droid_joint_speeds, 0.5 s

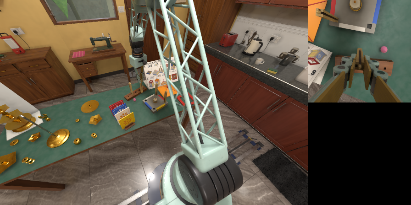R joints 3 41 97 0 41 -19, 848 -48 990, 3 0 -100, -27 96 -1, 17. Torso joints 158. Camera 51 177 1585, 60 -28 -75, -42 -91 0

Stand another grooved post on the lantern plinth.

[0.02, -0.18, 0.42, 0.01, -0.23, 0.06, 1.00, 0.000]
